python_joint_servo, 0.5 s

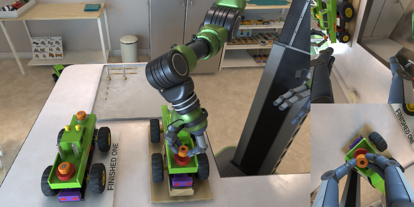R joints -18 42 54 38 -94 93, 660 30 1093, 2 -4 -100, 31 -95 5, 19, tips 0 -20 144, 12 15 146, -12 16 146. L joints -21 -41 145 0 -100 1, 299 142 1100, 65 -24 -72, -68 25 -69, 126, tips 0 75 145, 12 -74 147, -12 -74 147. Torso joints 831. Base. Camera 965 287 1567, -49 -61 -63, -78 63 0
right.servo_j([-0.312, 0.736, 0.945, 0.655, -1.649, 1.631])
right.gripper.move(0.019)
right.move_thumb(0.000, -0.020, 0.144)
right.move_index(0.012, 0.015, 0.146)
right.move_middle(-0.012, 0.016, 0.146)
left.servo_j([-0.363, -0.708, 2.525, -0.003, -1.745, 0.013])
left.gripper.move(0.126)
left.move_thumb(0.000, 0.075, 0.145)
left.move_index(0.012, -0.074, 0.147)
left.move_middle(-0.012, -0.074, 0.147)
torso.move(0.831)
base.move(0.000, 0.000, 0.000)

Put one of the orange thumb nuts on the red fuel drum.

right.servo_j([-0.356, 0.573, 1.226, 0.364, -1.243, 2.539])
right.gripper.move(0.003)
right.move_thumb(0.000, 0.020, 0.119)
right.move_index(0.012, -0.018, 0.127)
right.move_middle(-0.012, -0.017, 0.128)
